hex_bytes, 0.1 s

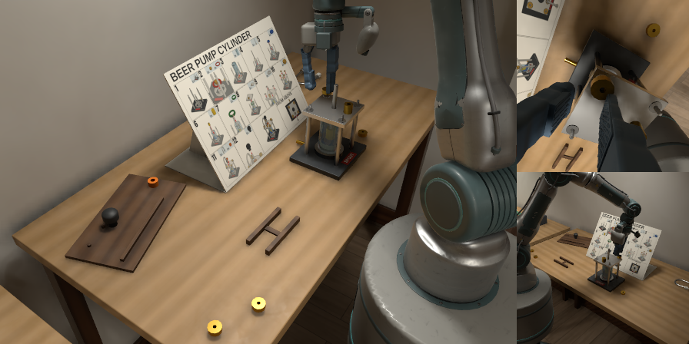R 166 519 982, 6 98 -20, 92 -13 -37, 31. Base. Camera 695, 0 62 78, 100 0 0

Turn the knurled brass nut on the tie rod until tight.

8057CB803800800800A66800800800
